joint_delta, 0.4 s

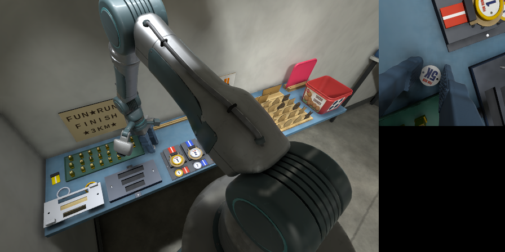R joints 3 66 90 -8 40 -34, 537 -52 15, -28 -8 -96, -60 79 11, 33. Torso joints 211. Base. Camera 34 182 733, 51 -46 -73, -67 -74 0

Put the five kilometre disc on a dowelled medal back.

R501489510501502498494
